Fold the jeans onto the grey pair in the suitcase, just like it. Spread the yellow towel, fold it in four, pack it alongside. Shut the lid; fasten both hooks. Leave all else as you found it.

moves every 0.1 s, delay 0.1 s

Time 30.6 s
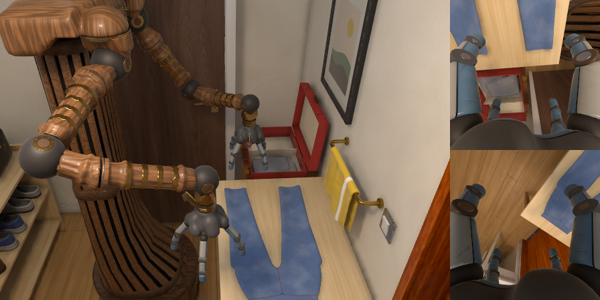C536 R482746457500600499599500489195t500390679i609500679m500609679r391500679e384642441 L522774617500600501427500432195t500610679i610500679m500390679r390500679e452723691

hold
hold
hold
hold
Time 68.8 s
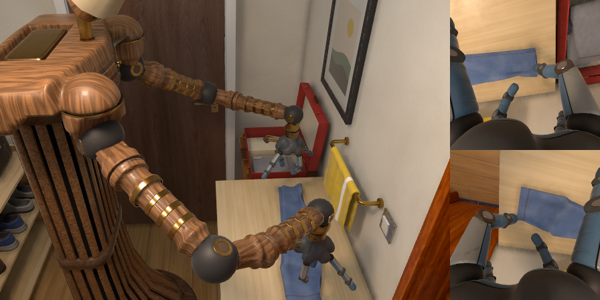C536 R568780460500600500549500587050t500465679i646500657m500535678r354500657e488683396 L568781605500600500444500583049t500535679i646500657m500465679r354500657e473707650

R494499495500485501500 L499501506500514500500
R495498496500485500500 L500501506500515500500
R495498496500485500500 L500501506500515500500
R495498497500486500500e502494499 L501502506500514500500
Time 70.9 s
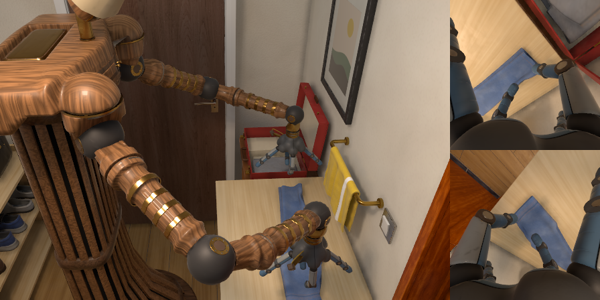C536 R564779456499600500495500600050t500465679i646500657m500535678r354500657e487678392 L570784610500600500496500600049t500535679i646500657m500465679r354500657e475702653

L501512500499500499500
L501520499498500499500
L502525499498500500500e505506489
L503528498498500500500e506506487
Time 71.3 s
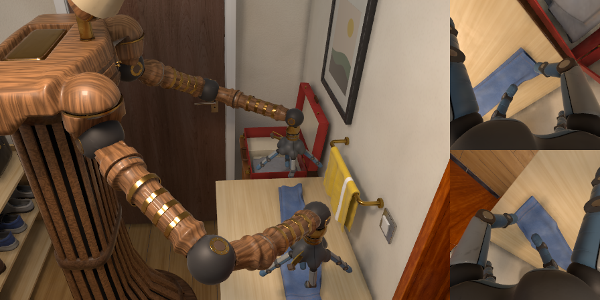C536 R564779456500600500495500600050t500465679i646500657m500535678r354500657e487678392 L571790610500600499496501600058t500539679i646500657m500461679r354500657e474705651

L503527500498500499500e505508487
L502527499498500499500
R499499500 L502526499498500499500
L502525499498500499500
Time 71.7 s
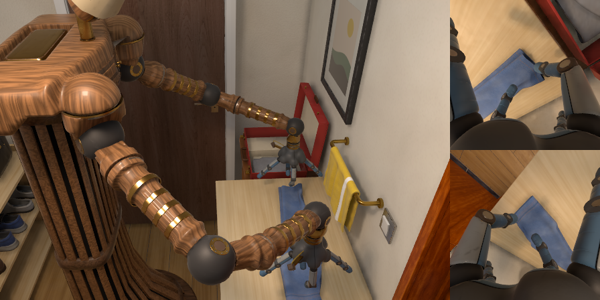C536 R564779456499600500495500600050t500465679i646500657m500535678r354500657e487678392 L573803610500600496496504600059t500540679i646500657m500460679r354500657e476708646

L502522499
L501516500499500499500
L500510500
L499504500
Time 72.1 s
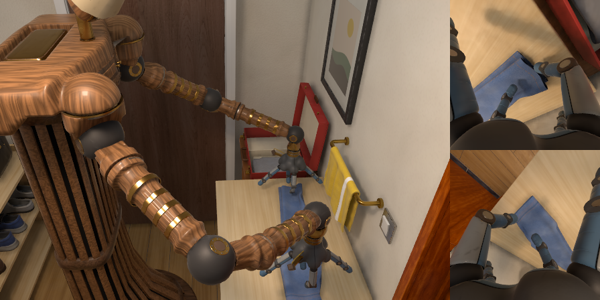C536 R564779456500600500495500600050t500465679i646500657m500535678r354500657e487678392 L574813609500600493496507600059t500540679i646500657m500460679r354500657e477711641

hold
hold
hold
hold
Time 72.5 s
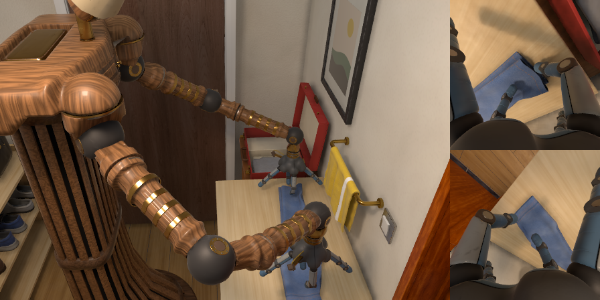C536 R564779456499600500495500600050t500465679i646500657m500535678r354500657e487678392 L574814609501600493496507600059t500540679i646500657m500460679r354500657e477712641

hold
hold
L500499501
hold
L499499500
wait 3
L499501500
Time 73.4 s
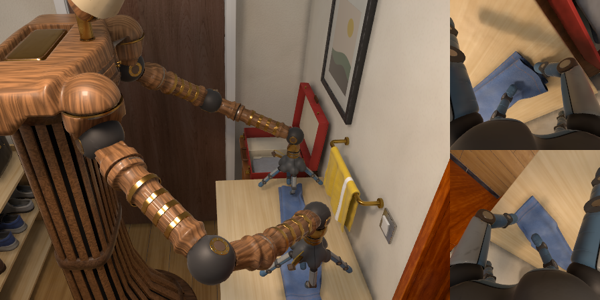C536 R564779456499600500495500600050t500465679i646500657m500535678r354500657e487678392 L574814609501600493496507600059t500540679i646500657m500460679r354500657e477712641

L499502500
L498502500
L498502500
L498502500
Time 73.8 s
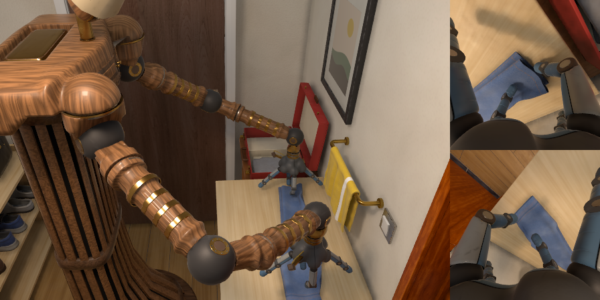C536 R564779456499600500495500600050t500465679i646500657m500535678r354500657e487678392 L574815609501600493496507600059t500540679i646500657m500460679r354500657e477712640

L499502500
L499502500
hold
L498501500
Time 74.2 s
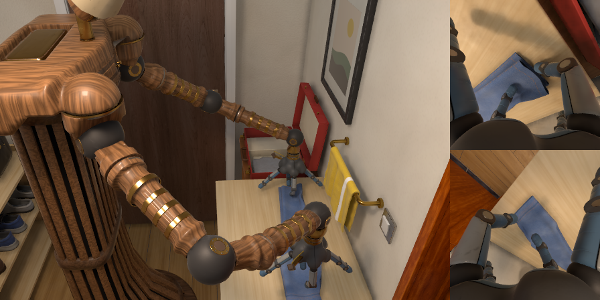C536 R564779456499600500495500600050t500465679i646500657m500535678r354500657e487678392 L574816609501600493496507600059t500540679i646500657m500460679r354500657e477712639

hold
L499501500
hold
L499501500
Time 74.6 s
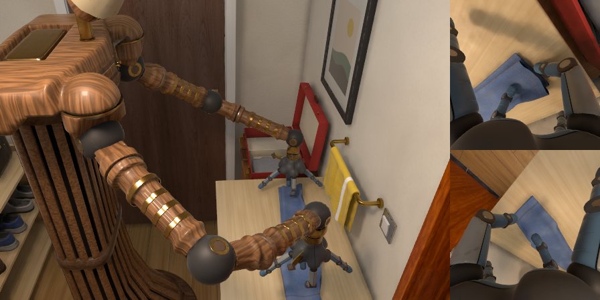C536 R564779456500600500495500600050t500465679i646500657m500535678r354500657e487678392 L574817609501600493496507600059t500539678i646500657m500460679r354500657e477712639

hold
Lt500501501m499500500
L499502500
Lt500502501
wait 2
L499502499t500496501m500505500
L499502498
L498502497t500495500m500505500
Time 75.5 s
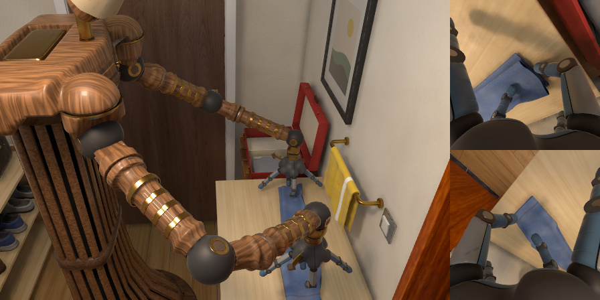C536 R564779456500600500495500600050t500465679i646500657m500535678r354500657e487678392 L574817609501600494496506600058t500539679i646500657m500461679r354500657e478712639

L498502497t500494500m500505500
L498502497t500494500m500505500
L498501497t500495500m500505500
L498501497t500495500m500506500
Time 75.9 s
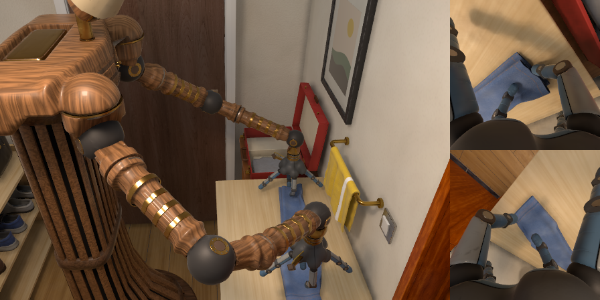C536 R564779456499600500495500600050t500465679i646500657m500535678r354500657e487678392 L575817608501600494496506600046t500532679i646500657m500466679r354500657e478712638

L498502497t500494500m500506500
L498502497m500506500
L498502497t500494500m500506500
L498502498t500494500m500506500
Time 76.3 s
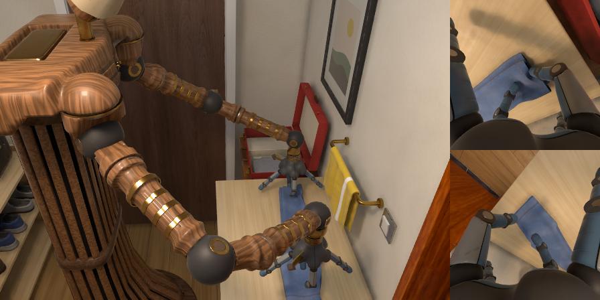C536 R564779456500600500495500600050t500465679i646500657m500535678r354500657e487678392 L575817607501600493496507600034t500526679i646500657m500472679r354500657e478713638

L498502498t500494500m500506500
L498502498t500494499m500503499
L498502498t500494499m500500499
L498502499t500494500
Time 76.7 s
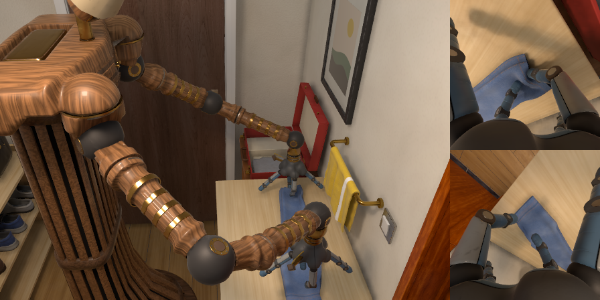C536 R564779456500600500495500600050t500465679i646500657m500535678r354500657e487678392 L575817605501600493496507600022t500519679i646500657m500477679r354500657e478713637

L499502499t500495500
L498502498t500495500
L498502496t500494500
L498502496t500494500m500498501
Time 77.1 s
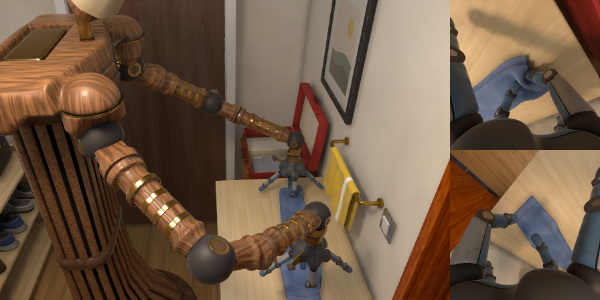C536 R564779456500600500495500600050t500465679i646500657m500535678r354500657e487678392 L575817605501600493496507600016t500513679i646500657m500477678r354500657e478713637

L498502496t500494499
L498503496t500493500
L498502496t500491498i499500501m500504498
Lt500487491i494500505m500517492r506500505
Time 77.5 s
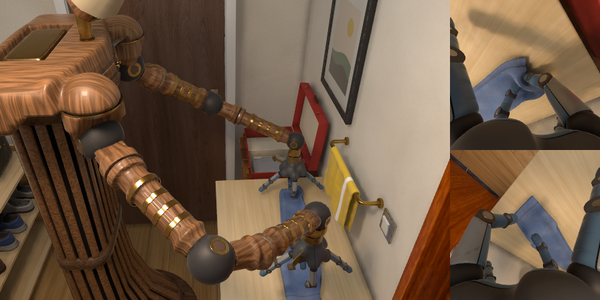C536 R564779456500600500495500600050t500465679i646500657m500535678r354500657e487678392 L575817604501600493496507600011t500507680i646500657m500476678r354500657e479713637

L498503498t500480484i493500506m500529483r507500506
Lt500479483i492500506m500532481r508500506
L498502499i492500506m499529482r508500506
Lt500480486i492500506r508500506
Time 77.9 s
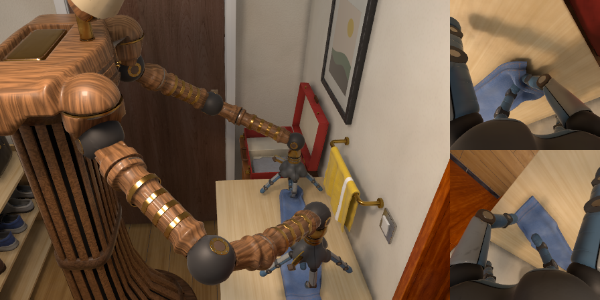C536 R564779456499600500495500600050t500465679i646500657m500535678r354500657e487678392 L575817603501600493496507600004t500503677i639500663m501479677r360500663e479713636

L498502500i492500505m499528483r508500505
Li492500505r508500505
Li492500505r508500505
Li492500505r508500505
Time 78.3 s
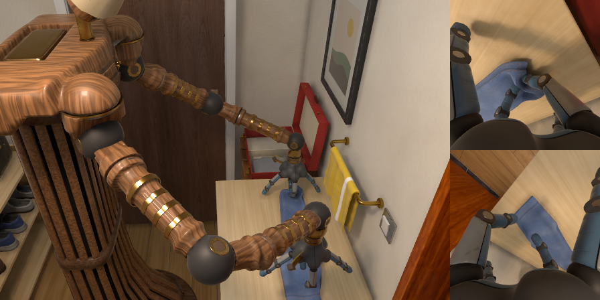C536 R564779456500600500495500600050t500465679i646500657m500535678r354500657e487678392 L575817603501600493496507600004t500503677i629500670m501479676r371500670e479713636

Li491500505r509500505
Lr507500504
Li495500502r505500502
Li496500501r504500501
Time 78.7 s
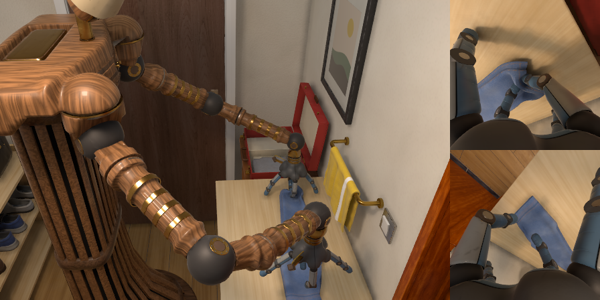C536 R564779456500600500495500600050t500465679i646500657m500535678r354500657e487678392 L575817603501600493496507600004t500503677i620500675m501479676r380500675e479713636

L498500499i497500501r503500501
L498496498
L498490495501500500500
L499484491502500500500
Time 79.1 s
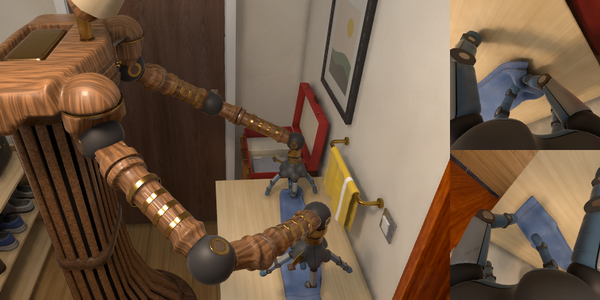C536 R564779456499600500495500600050t500465679i646500657m500535678r354500657e487678392 L575816602501600493496507600004t500503677i616500677m501479677r384500677e479713636

L499482489502500501500
L499482488502500501500
L500483486503500500500
L500484485505500500500
